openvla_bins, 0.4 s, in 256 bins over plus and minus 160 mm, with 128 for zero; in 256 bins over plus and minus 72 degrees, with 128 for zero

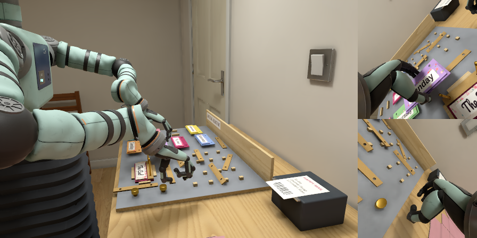R -2 166 632, 8 97 21, 98 -12 16, 15, tips 14 20 91, 14 59 92, 5 36 62. L -75 71 848, 4 96 27, -98 9 -16, 55, tips 13 -4 105, 18 -72 105, 3 -72 105. Base. Camera 392, -4 -96 -27

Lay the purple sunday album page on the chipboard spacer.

128 128 128 128 128 128 48 128 128 128 128 128 128 128 128 128 117 134 111 128 128 128 126 128 128 128 128 128 128 128 128 128 128 128 128
